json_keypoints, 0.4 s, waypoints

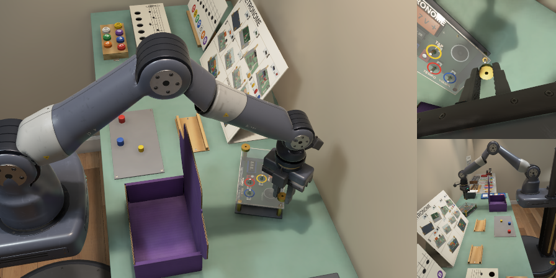R 648 -40 95, 1 -2 -100, 66 -75 2, 23. Base. Camera 290 -728 1054, 16 68 -71, 98 -21 3
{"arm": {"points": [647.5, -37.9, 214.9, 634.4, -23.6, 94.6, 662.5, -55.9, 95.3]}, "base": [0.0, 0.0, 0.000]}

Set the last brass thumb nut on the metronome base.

{"arm": {"points": [649.4, -33.7, 193.2, 643.7, -27.9, 73.1, 657.0, -43.2, 73.4]}, "base": [-0.1, 0.0, 0.000]}
